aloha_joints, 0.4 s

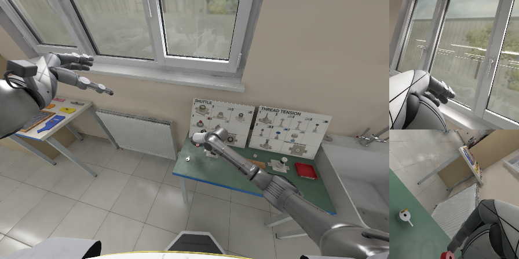R joints 33 17 -45 87 41 -49 -35, 660 18 863, 35 4 -94, 19 98 11, 9, tips 15 30 135, 18 63 136, 7 48 72, -11 45 63. L joints -57 105 83 144 -140 60 -44, 495 307 1394, 77 -44 -47, -63 -66 -41, 104, tips 9 10 133, 25 -112 135, 6 -113 135, -11 -113 131. Torso joints 857. Base. Camera 135 7 1556, 69 4 -72, 5 -100 0
[-1.000, 1.840, 1.457, 2.518, -2.443, 1.050, -0.765, 1.00, 0.009, 0.010, 0.133, 0.025, -0.112, 0.135, 0.006, -0.113, 0.135, -0.011, -0.113, 0.131, 0.573, 0.296, -0.787, 1.511, 0.720, -0.864, -0.620, 0.08, 0.015, 0.030, 0.135, 0.018, 0.063, 0.136, 0.007, 0.048, 0.072, -0.011, 0.045, 0.063, 0.857, 0.000, 0.000, 0.000]

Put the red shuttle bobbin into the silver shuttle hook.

[-1.001, 1.838, 1.456, 2.516, -2.444, 1.047, -0.767, 1.00, 0.009, 0.010, 0.133, 0.025, -0.112, 0.135, 0.006, -0.113, 0.135, -0.011, -0.113, 0.131, 0.553, 0.459, -0.741, 1.665, 0.810, -0.937, -0.629, 0.00, 0.016, 0.039, 0.133, 0.019, 0.054, 0.133, 0.007, 0.048, 0.072, -0.011, 0.045, 0.063, 0.857, 0.000, 0.000, 0.000]
